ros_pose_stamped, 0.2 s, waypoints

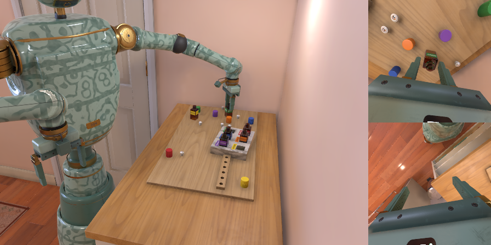R 345 -223 1028, 0 0 -100, 0 100 0, 110. L 323 681 934, -1 0 -100, -83 55 1, 45. Base. Camera 1047 -494 1526, -59 67 -45, 75 66 0
right_pose: {position: {x: 0.3452, y: -0.2235, z: 1.0280}, orientation: {x: 0.000, y: -1.000, z: 0.000, w: 0.000}}
right_gripper: {position: 0.1100}
left_pose: {position: {x: 0.3226, y: 0.6809, z: 0.9343}, orientation: {x: 0.473, y: -0.881, z: -0.003, w: 0.004}}
left_gripper: {position: 0.0451}
base: {forward: 0.0000, left: 0.0000, turn_left: 0.000}

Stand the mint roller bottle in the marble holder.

right_pose: {position: {x: 0.3457, y: -0.2235, z: 1.0284}, orientation: {x: 0.000, y: -1.000, z: 0.000, w: 0.000}}
left_pose: {position: {x: 0.3221, y: 0.6804, z: 0.9188}, orientation: {x: 0.472, y: -0.882, z: -0.003, w: 0.004}}
base: {forward: 0.0003, left: -0.0005, turn_left: -0.001}
